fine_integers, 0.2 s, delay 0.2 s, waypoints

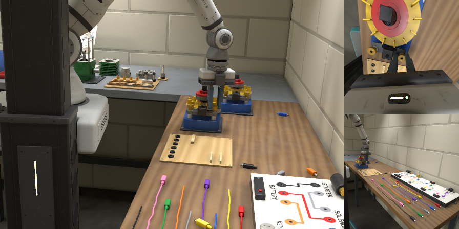R 250 -467 83, 0 0 -100, 20 -98 0, 20. Base. Camera -1195 -299 473, 96 -2 -28, -1 -100 4
25045,-46720,8340,-31208,-3161,27,1968,0,0,0

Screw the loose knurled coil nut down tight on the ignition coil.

25075,-46707,8348,-29273,11394,-20,0,-11,-4,2
